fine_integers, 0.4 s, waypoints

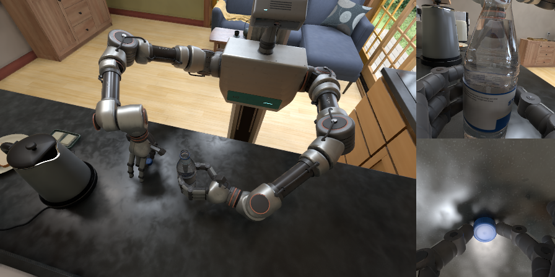R 573 -354 23, 0 -1 -100, 99 -15 0, 24, tips 0 -23 144, 23 78 145, 0 19 146, -23 77 145. L 627 -172 93, -23 -97 0, -97 23 0, 53, tips 0 39 145, 23 -32 146, 0 -32 147, -23 -32 146. Camera 928 -48 677, -62 -13 -77, -25 97 4
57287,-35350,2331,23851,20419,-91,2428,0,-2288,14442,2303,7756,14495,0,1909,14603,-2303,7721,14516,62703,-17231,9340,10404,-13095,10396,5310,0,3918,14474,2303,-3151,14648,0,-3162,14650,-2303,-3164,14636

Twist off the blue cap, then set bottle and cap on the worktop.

57239,-35334,1735,23846,20409,-33,985,0,-1700,14243,2303,7808,14446,0,906,14303,-2303,7731,14508,62705,-17238,8940,10412,-13088,10412,3862,0,2132,14186,2303,-2194,14459,0,-2188,14459,-2303,-2182,14451
